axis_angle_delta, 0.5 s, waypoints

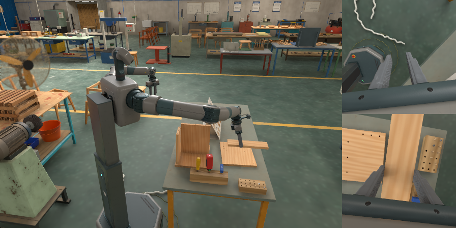R 682 -566 276, 18 -18 -97, -71 -71 -1, 70. L 562 416 355, 0 0 -100, 100 -1 0, 36. Base. Camera -578 -1441 1220, 53 73 -44, 80 -59 -1

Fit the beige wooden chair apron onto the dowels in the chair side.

right position: 0.1 0.3 0.3; rotation: -0.68 0.37 -0.63 0.7; gripper: 5.9
left position: 0.1 0.3 -0.2
base: -0.8 -1.3 -2.3
